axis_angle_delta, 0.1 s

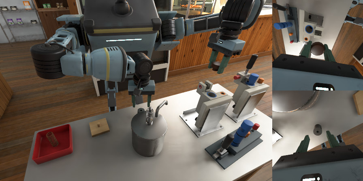R 376 50 89, 1 1 -100, -16 -99 -1, 58. L 403 350 269, 0 0 -100, -98 -18 0, 40. Base. Camera 861 -51 538, -79 13 -60, 16 99 0

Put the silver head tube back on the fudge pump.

right position: 0.0 0.0 -2.4; rotation: -0.94 0.34 0.00 0.6; gripper: 5.4
left gripper: 3.0
